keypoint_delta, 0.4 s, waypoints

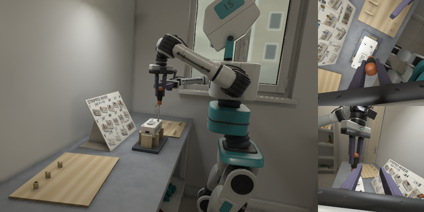R 13 157 1429, -50 6 -87, -87 -1 50, 55. L 16 185 1275, 1 100 2, 94 -1 34, 29. Base. Camera 486, 1 20 98, 100 -6 0

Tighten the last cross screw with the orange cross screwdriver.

R500500500499500500499501501 L498503504474501471531500527 B500500500
